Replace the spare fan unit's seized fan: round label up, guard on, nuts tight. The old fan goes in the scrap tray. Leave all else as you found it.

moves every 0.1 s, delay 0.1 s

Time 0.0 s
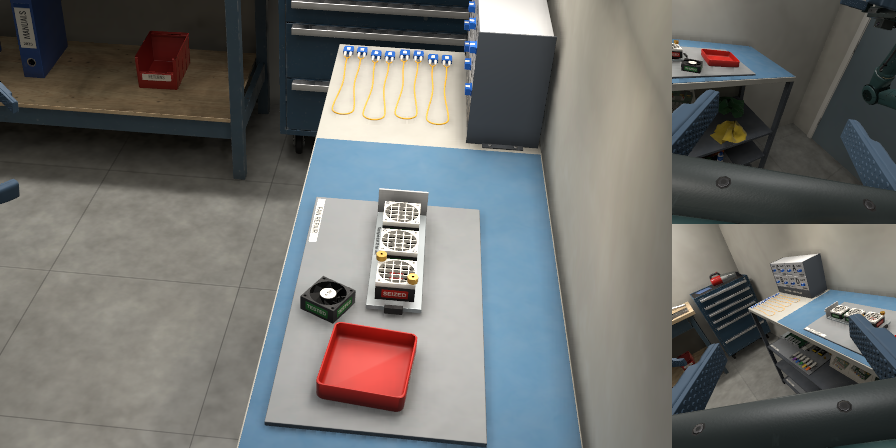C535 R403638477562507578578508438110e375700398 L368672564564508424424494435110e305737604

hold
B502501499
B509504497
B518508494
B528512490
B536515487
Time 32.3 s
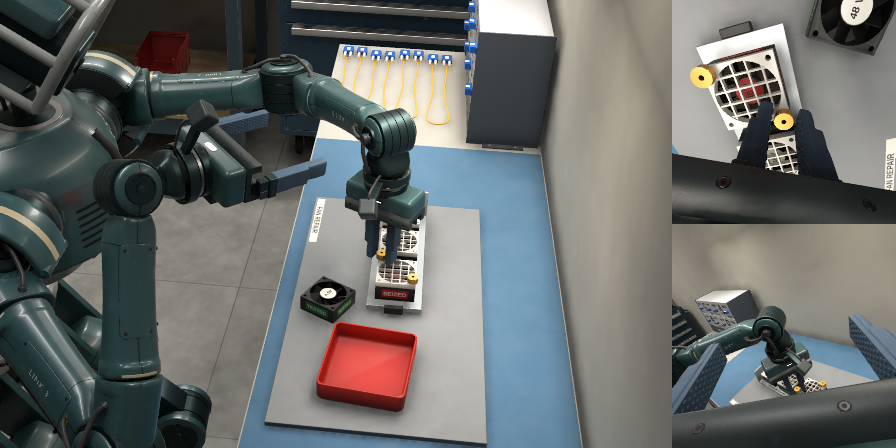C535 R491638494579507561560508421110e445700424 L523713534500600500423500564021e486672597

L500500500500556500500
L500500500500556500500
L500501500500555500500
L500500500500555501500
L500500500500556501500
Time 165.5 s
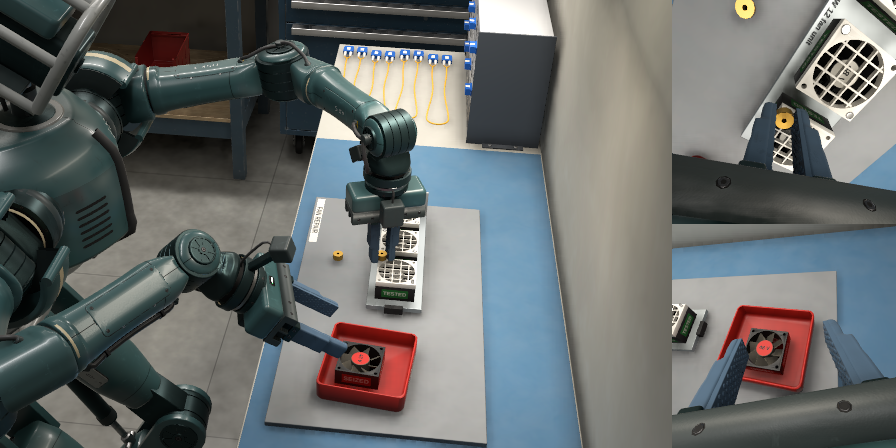C535 R506695472581557511514500401068e416661407 L523714534500600500598500520014e485665598

L500500500500554500500
L500500500500556500500
L499500500500557500500
L499500500499556500500
L499500500500556500500
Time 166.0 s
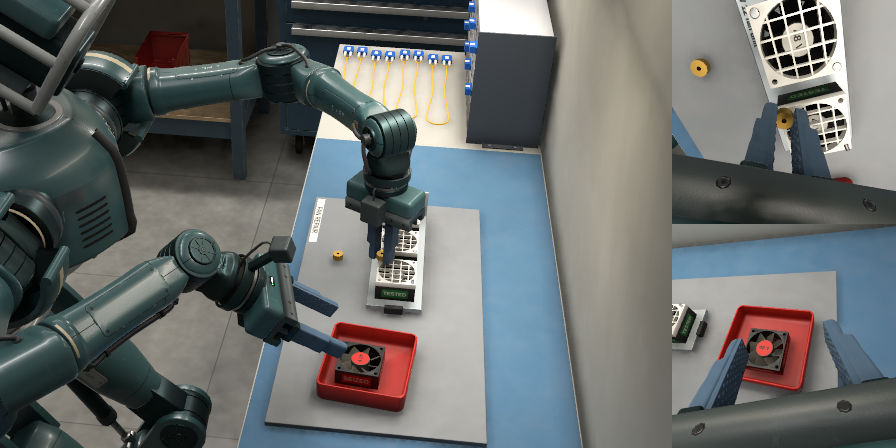C535 R506695472581557511514500401068e416661407 L523714534500600500576500435014e485667598

L499500500500556500500
L499500500500556500500
L499500500500556500500
L499500500500557500500
L499500500500556500500
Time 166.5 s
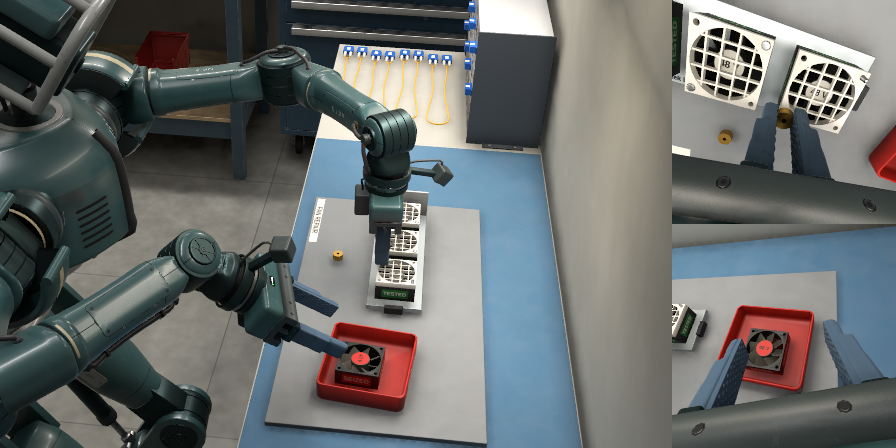C535 R506695472581557511514500401068e416661407 L523714534500600500486500401013e485668598

L499500500500556501500
L499500500500556501500
L499500500500557500500
L499500500500557500500
L499500500500556500500
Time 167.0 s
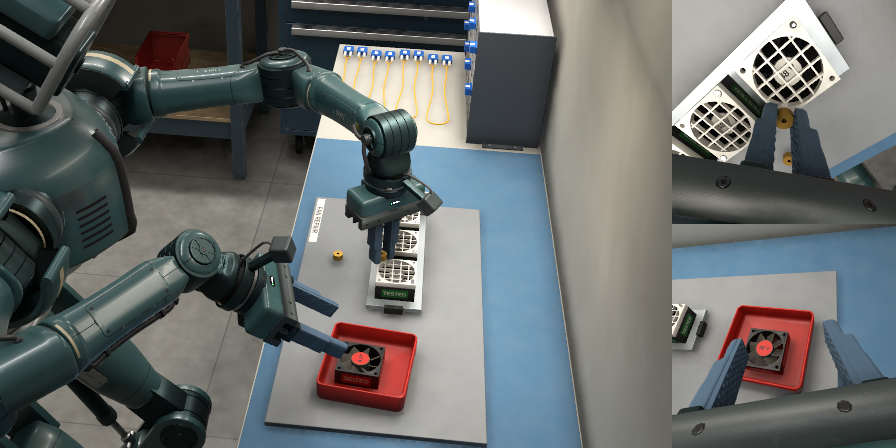C535 R506695472581557511514500401068e416661407 L523714534500600500409500459013e485669598

L499500500500557500500
L499500500500556500500
L499500500500556500500
L499500500500556500500
L499500500500557500500
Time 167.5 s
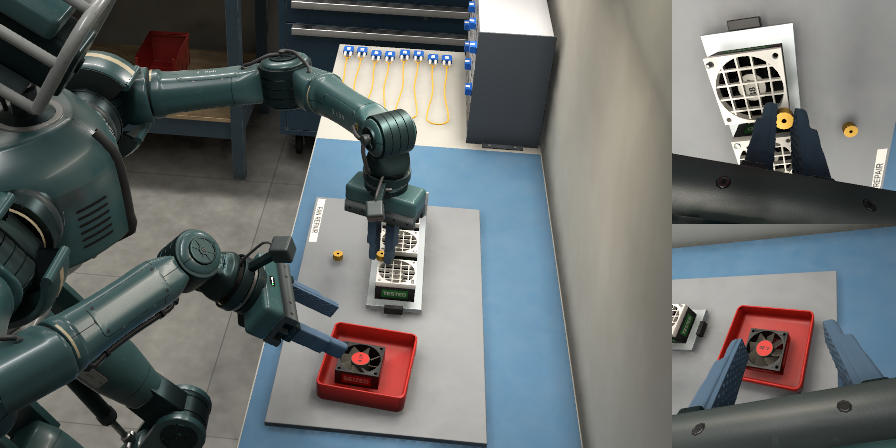C535 R506695472581557511514500401068e416661407 L523714534500600500416500554013e485670598

L499500500500556500500
L499500500500556500500
L499500500500556500500
L499500500500557500500
L499500500500556500500
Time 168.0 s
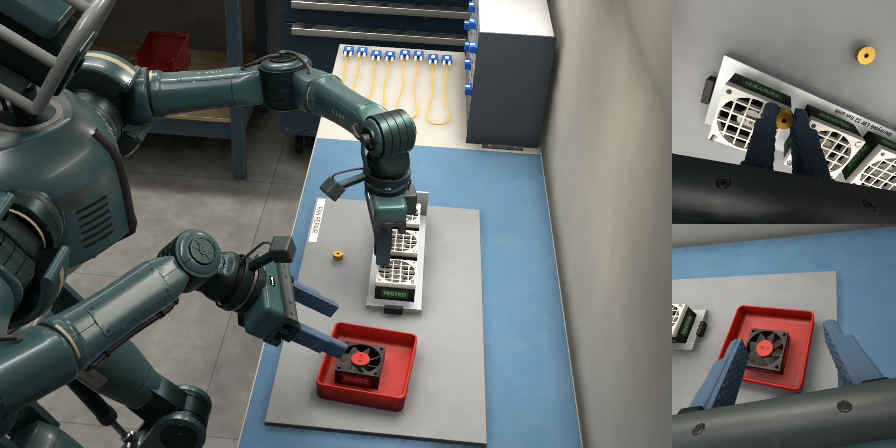C535 R506695472581557511514500401068e416661407 L523714534500600500502500600013e485670598

L499500500500553500500
L499500500500537500500
L499500500500519500500
L499500500500509500500
L499500500500507500500
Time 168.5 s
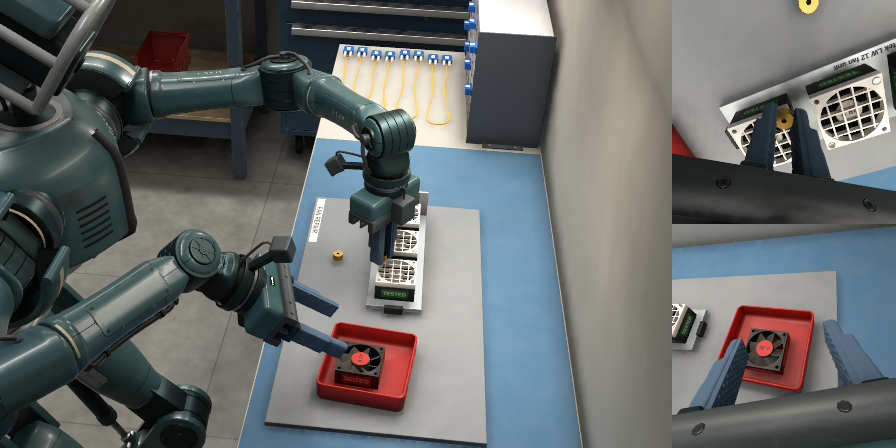C535 R506695472581557511514500401068e416661407 L523714534500600500569500573013e485671598

L499500500500507500500
L499500500500506500500
L499500500500504500500
hold
hold
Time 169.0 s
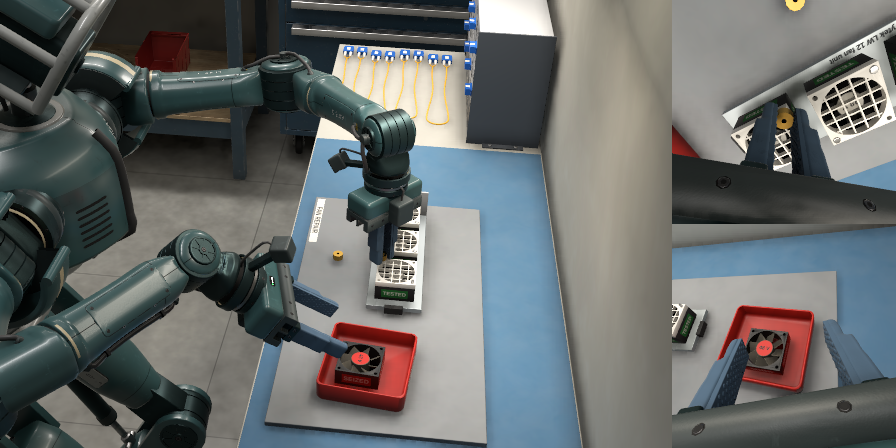C535 R506695472581557511514500401068e416661407 L523714534500600500577500564013e485671598

L499500500500494500510
L499500500500486501508
L500500500500469501500
L501500500500454500500
L500500500501445500500
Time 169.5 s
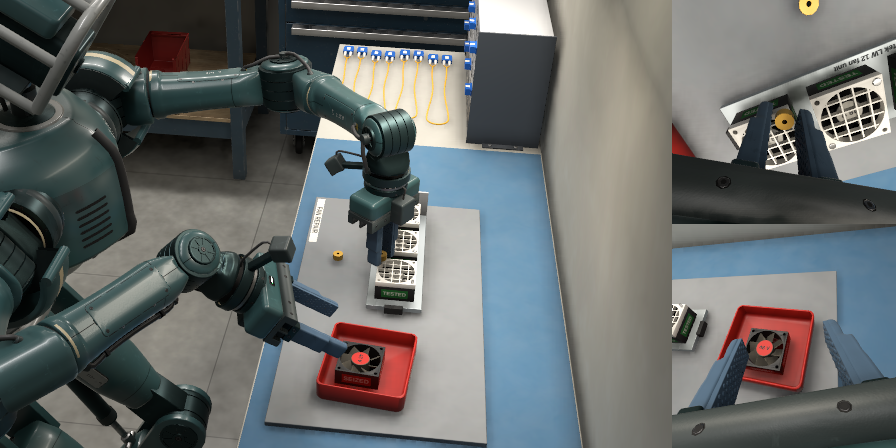C535 R506695472581557511514500401068e416661407 L523714534500600500562500579021e485671598

L500500500500444500500
L500500500500445500500
L500500500500445500500
L500500500500444500500
L500500500500443500500
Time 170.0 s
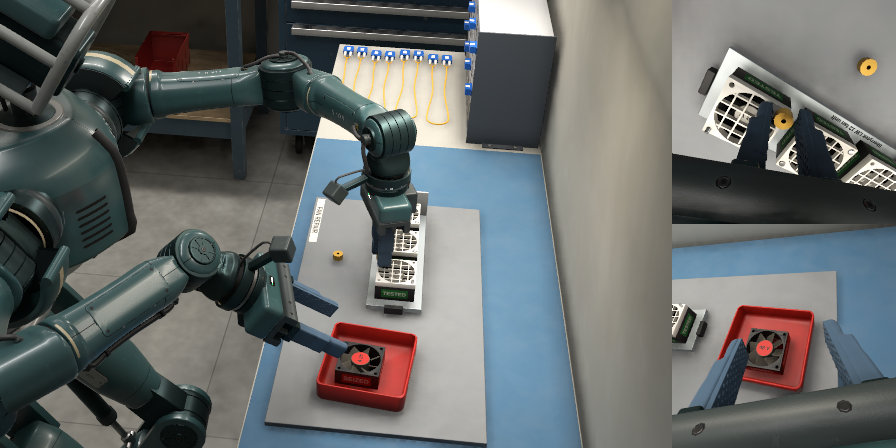C535 R506695472581557511514500401068e416661407 L523714534500600500469499595021e485670598

L500500500500444500500
L500500500500445500500
L500500500500444500500
L500500500500444500500
L500500500500444500500
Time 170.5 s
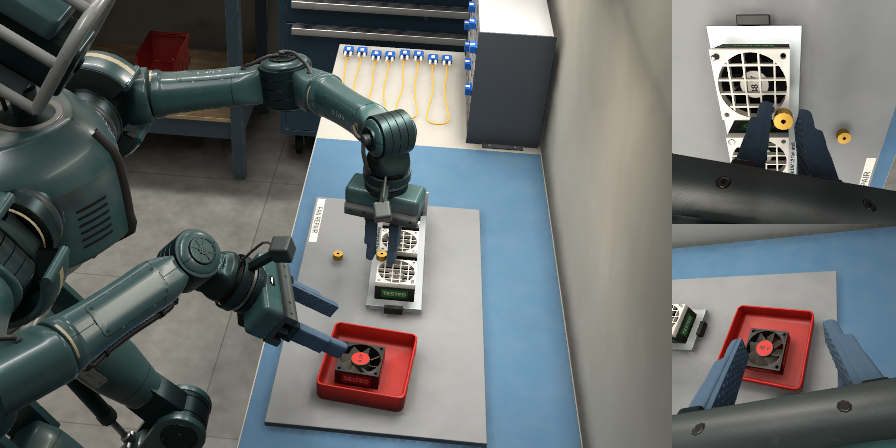C535 R506695472581557511514500401068e416661407 L523714534499600500403499525021e485670598

L500500500500444500500e499494501
L500500500500444500500
L500500500500444500500
L500500500500445501500
L500500500500444500500
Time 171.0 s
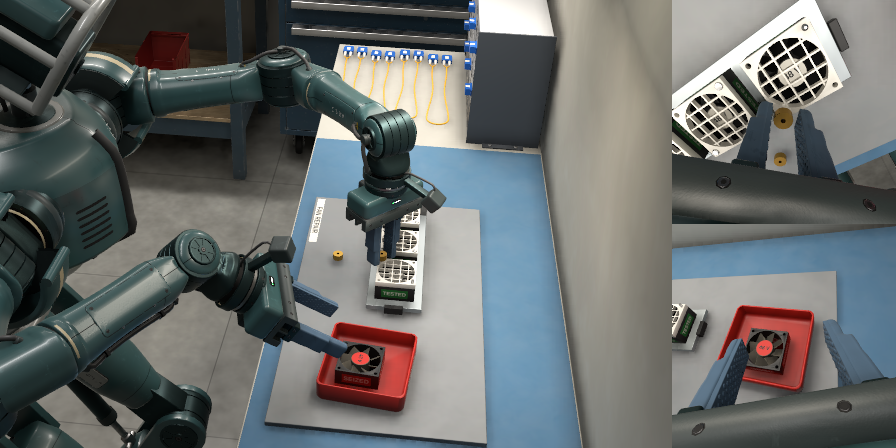C535 R506695472581557511514500401068e416661407 L523714534500600500427500432021e485668598

L500500500500445500500
L500500500500444500500
L500500500500444500500
L500500500501445500500
L500500500500444500500
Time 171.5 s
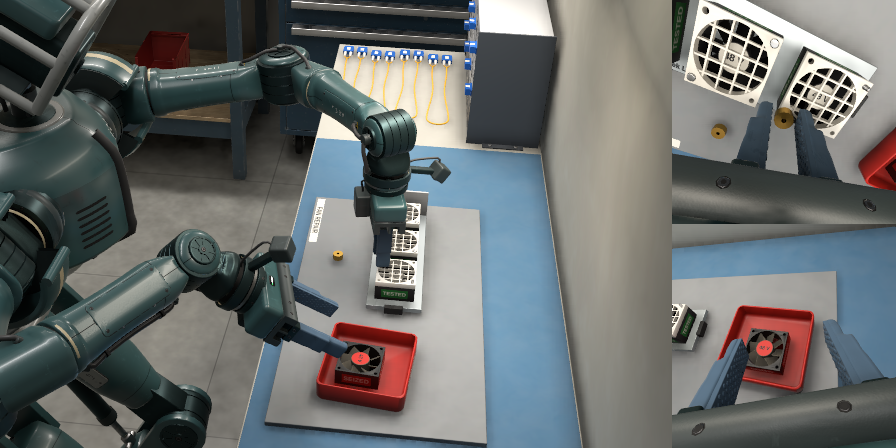C535 R506695472581557511514500401068e416661407 L523714534500600500517500401021e485667598

L500500500500444500500
L500500500500444500500
L500500500500445501500
L500500500500445500500
L500500500500446500500
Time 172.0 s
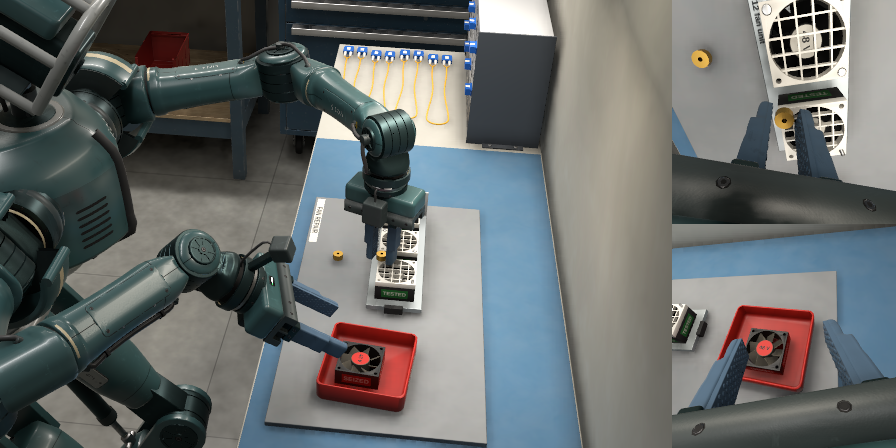C535 R506695472581557511514500401068e416661407 L523714534500600500592500461021e485666598

L500500500500459500500
L500500500500473500500
L500500500500486500500
hold
hold
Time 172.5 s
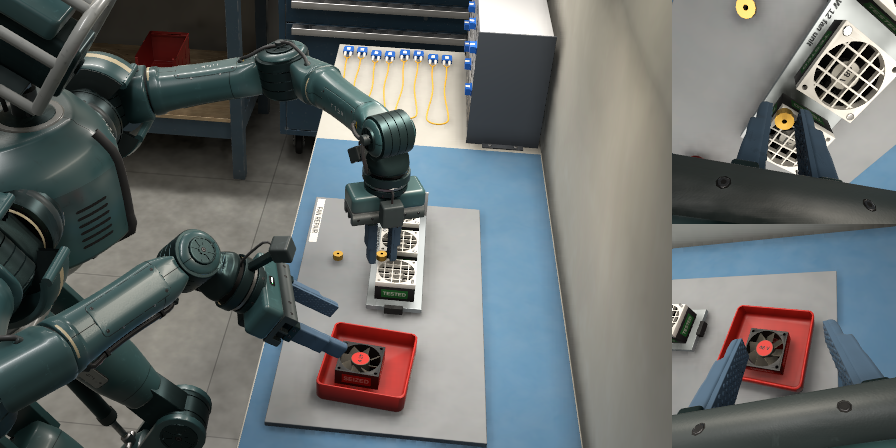C535 R506695472581557511514500401068e416661407 L523714534500600500597500524021e485665598

L500499500500503500478
L500500500500509500500
L500500499500527500500
L500500499500545500500
L500500499500554500500
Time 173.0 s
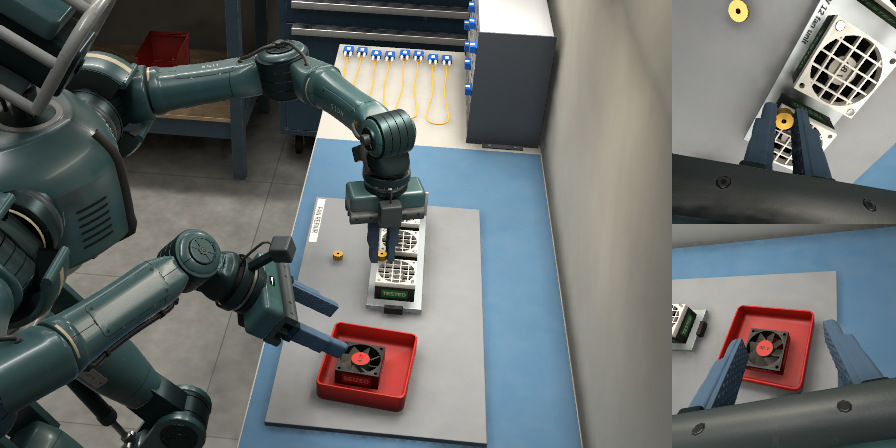C535 R506695472581557511514500401068e416661407 L523714534500600500600500508014e485665598

L500500500500556500500
L500500500500556500500
L500500500500556500500
L500500499500556500500
L500500499500556500500
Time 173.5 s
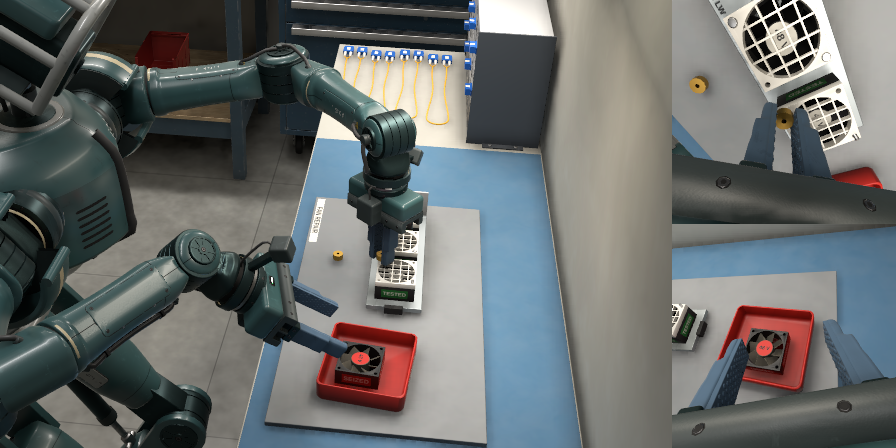C535 R506695472581557511514500401068e416661407 L523714534500600500562500421014e485667598

L500500500500556500500
L500500500500556500500
L500500500500557500500
L500500500500557500500
L500500500500556499500
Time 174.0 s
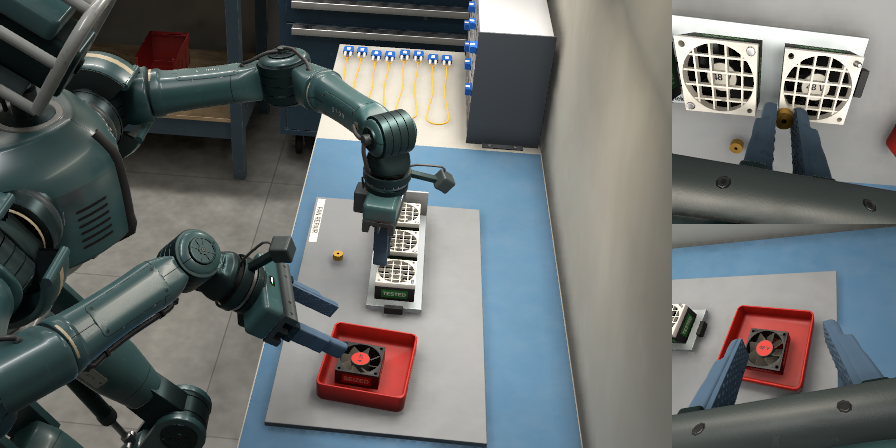C535 R506695472581557511514500401068e416661407 L523714534500600500466500406014e485668598

L500500500500555499500
L500500500500556500500
L500500500501557500500
L500500500500556500500
L500500500500556500500
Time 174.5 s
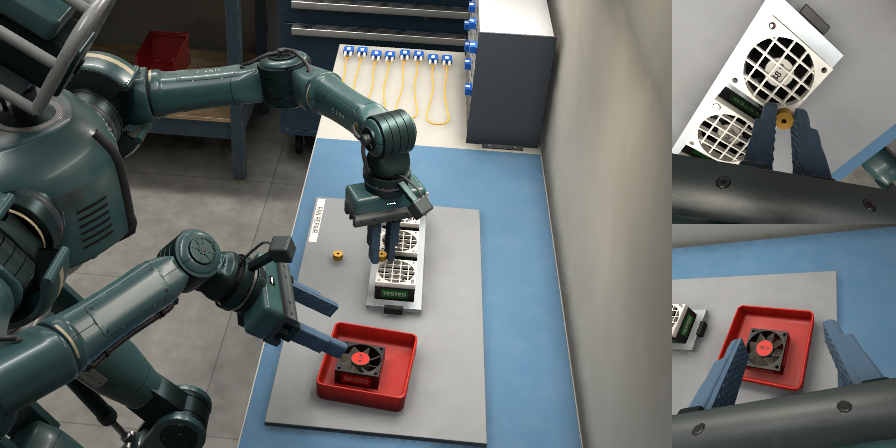C535 R506695472581557511514500401068e416661407 L523714534500600500402500479014e485669598

L500500500500557500500
L500500500500554500500
L500500500500488500500
hold
hold
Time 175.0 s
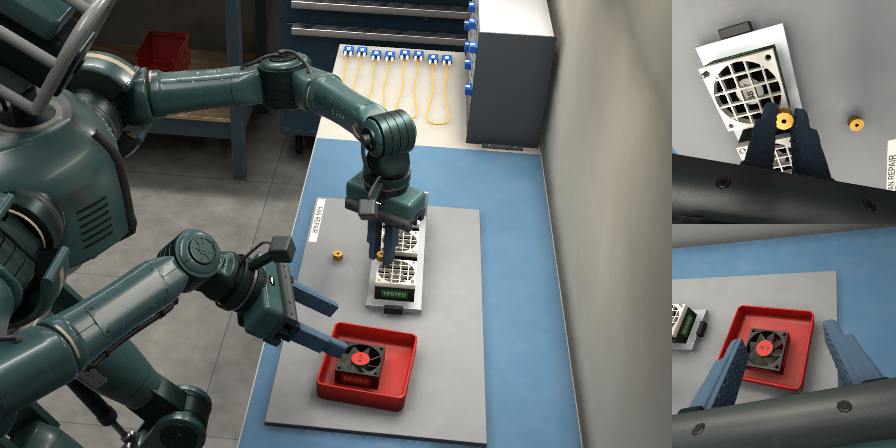C535 R506695472581557511514500401068e416661407 L523714534500600500411500546014e485670598

hold
hold
L500500500500515500500
L500500500500528500500
L500500500500530500500
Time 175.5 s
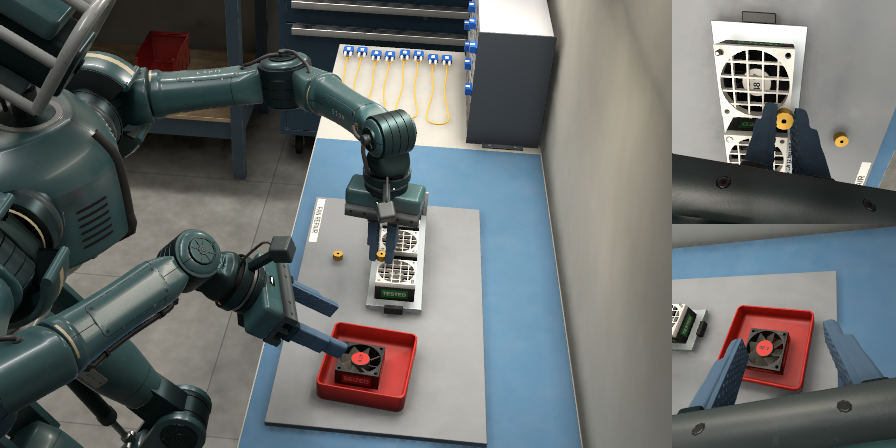C535 R506695472581557511514500401068e416661407 L523714534500600500406500534013e485670598

L500500500500524500500
L500500500500513500500
L500500500500505500500
hold
hold
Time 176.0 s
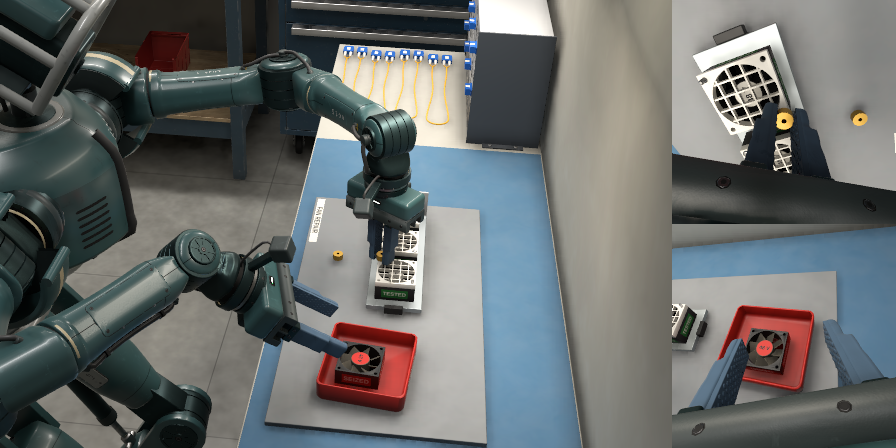C535 R506695472581557511514500401068e416661407 L523714534500600500423500564013e485670598

L500500500500505500500
L500500500500511500500
L500500500500517500500
L500500500500518500500
L500500500500513500500
